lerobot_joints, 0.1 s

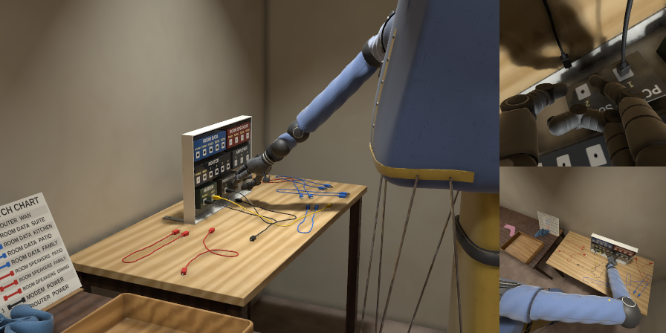R joints 12 86 -58 90 3 -21 43, 648 -875 898, 68 -28 -67, 65 67 38, 9, tips 0 -35 175, 15 19 183, -15 -25 119. Torso joints 915. Base. Camera 291 1586 1573, 12 -96 -23, -99 -12 0
{"j1.pos": 11.7, "j2.pos": 85.7, "j3.pos": -58.1, "j4.pos": 90.3, "j5.pos": 2.8, "j6.pos": -20.5, "j7.pos": 43.2, "grip.pos": 6, "thumb_x.pos": 0.0, "thumb_y.pos": -35.2, "thumb_z.pos": 175.4, "index_x.pos": 15.2, "index_y.pos": 18.9, "index_z.pos": 183.0, "middle_x.pos": -15.2, "middle_y.pos": -25.4, "middle_z.pos": 118.8, "t1.pos": 914.6, "forward.pos": 0.0, "left.pos": 0.0, "turn_left.pos": 0.0}

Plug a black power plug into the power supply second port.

{"j1.pos": 11.6, "j2.pos": 85.9, "j3.pos": -58.2, "j4.pos": 90.4, "j5.pos": 3.3, "j6.pos": -20.6, "j7.pos": 43.3, "grip.pos": 4, "thumb_x.pos": 0.0, "thumb_y.pos": -34.5, "thumb_z.pos": 175.3, "index_x.pos": 15.2, "index_y.pos": 10.9, "index_z.pos": 179.0, "middle_x.pos": -15.2, "middle_y.pos": -25.4, "middle_z.pos": 118.6, "t1.pos": 914.6, "forward.pos": -0.1, "left.pos": 0.0, "turn_left.pos": 0.0}
